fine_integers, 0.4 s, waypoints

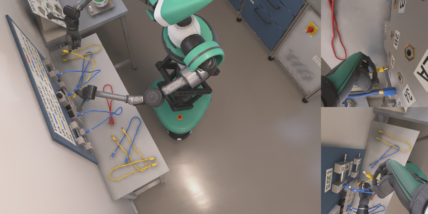R 590 -245 1071, 48 72 -50, 0 -57 -82, 0, tips 16 39 107, 19 55 109, 7 46 63, -11 43 55, -22 42 51. L 666 -105 909, 50 -81 -29, 25 -19 95, 0, tips 18 -37 107, 20 -53 108, 7 -46 63, -10 -43 55, -22 -42 51. Base. Camera 498 672 2209, -15 -33 -93, -88 48 -2
58983,-24464,107100,-21283,2825,-5385,0,1640,3891,10712,1866,5452,10898,675,4563,6256,-1051,4332,5525,-2218,4223,5061,66569,-10494,90936,17758,6128,3075,0,1770,-3658,10650,1952,-5274,10849,666,-4563,6276,-1009,-4343,5532,-2186,-4160,5061,0,0,0

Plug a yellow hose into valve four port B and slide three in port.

59013,-24496,107076,-21279,2826,-5376,0,1873,5091,10008,2129,4253,10103,676,4561,6265,-994,4357,5511,-2220,4217,5109,67071,-10202,91106,17798,6151,3037,12,2061,-5878,9170,2393,-3216,9220,666,-4561,6284,-1019,-4355,5480,-2225,-4248,5083,13,2,0
